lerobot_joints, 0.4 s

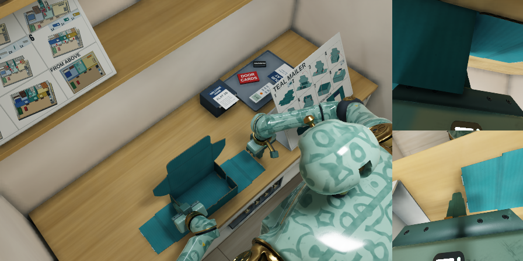R joints 44 42 -71 97 81 -95 85, 396 -225 21, 0 -2 -100, 6 100 -2, 0. L joints 32 41 -80 107 -3 -71 109, 444 158 50, 83 -8 -56, 9 100 0, 2. Torso joints 463. Base. Camera -65 446 1365, 44 -35 -83, -67 -74 -5
{"right_j1.pos": 44.0, "right_j2.pos": 41.6, "right_j3.pos": -71.3, "right_j4.pos": 96.5, "right_j5.pos": 81.4, "right_j6.pos": -95.4, "right_j7.pos": 84.8, "right_grip.pos": 0, "left_j1.pos": 31.7, "left_j2.pos": 40.8, "left_j3.pos": -80.2, "left_j4.pos": 107.3, "left_j5.pos": -2.7, "left_j6.pos": -71.3, "left_j7.pos": 108.6, "left_grip.pos": 2, "t1.pos": 462.5, "forward.pos": 0.0, "left.pos": 0.0, "turn_left.pos": 0.0}

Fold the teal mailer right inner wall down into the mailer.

{"right_j1.pos": 43.2, "right_j2.pos": 40.4, "right_j3.pos": -71.3, "right_j4.pos": 93.9, "right_j5.pos": 79.7, "right_j6.pos": -93.5, "right_j7.pos": 82.7, "right_grip.pos": 0, "left_j1.pos": 32.0, "left_j2.pos": 39.9, "left_j3.pos": -80.8, "left_j4.pos": 104.6, "left_j5.pos": -3.5, "left_j6.pos": -69.2, "left_j7.pos": 108.7, "left_grip.pos": 0, "t1.pos": 461.8, "forward.pos": 0.0, "left.pos": 0.0, "turn_left.pos": 0.0}
